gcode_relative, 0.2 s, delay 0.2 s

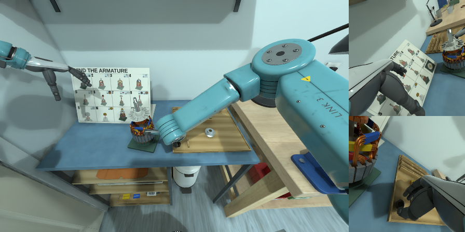R 486 -100 861, 0 0 -100, 82 -58 0, 32, tips 15 23 124, 21 71 125, 4 70 125. L 667 290 1067, -5 -14 -99, -68 73 -7, 96, tips 15 12 123, 21 -106 124, 4 -106 125. Base. Head -12 42. Camera 177 -17 1303, 73 -15 -67, -21 -98 0

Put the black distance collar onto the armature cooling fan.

T1 G91 G1 X0.1 Y0.0 Z-3.9 A0.0 B0.0 C0.0 S20.7
T1 M100 (index) 0.0 -1.8 0.0
T1 M100 (middle) 0.0 -2.4 0.0
